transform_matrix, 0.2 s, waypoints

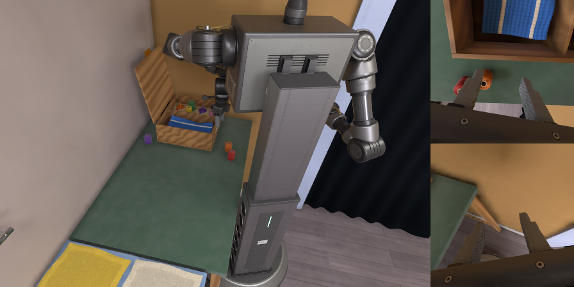R 340 -248 188, 68 13 -72, 20 -98 2, 50. L 337 139 154, 0 0 -100, 85 -52 0, 53. Base. Camera -757 387 969, 74 -16 -65, -16 -99 6
right matrix: 0.700 0.202 0.685 0.340 0.156 -0.979 0.129 -0.248 0.697 0.016 -0.717 0.188; gripper: 0.050
left matrix: 0.520 0.854 0.004 0.337 0.854 -0.520 -0.002 0.139 0.000 0.004 -1.000 0.154; gripper: 0.053
base: 0.000 0.000 0.000

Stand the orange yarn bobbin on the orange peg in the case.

left matrix: 0.561 0.828 0.001 0.305 0.828 -0.561 -0.002 0.116 -0.001 0.002 -1.000 0.143
